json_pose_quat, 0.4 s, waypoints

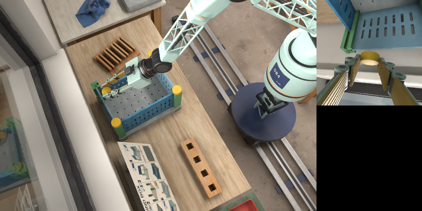R 1039 -258 281, 78 -24 -58, 29 96 0, 46. Camera 1060 443 1545, -15 -37 -92, -90 43 -3
{"arm": {"position": [1.039, -0.258, 0.281], "rotation": [0.452, 0.132, 0.880, -0.066], "gripper": 0.046}}

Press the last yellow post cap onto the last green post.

{"arm": {"position": [1.076, -0.337, 0.273], "rotation": [0.456, 0.141, 0.876, -0.071], "gripper": 0.036}}
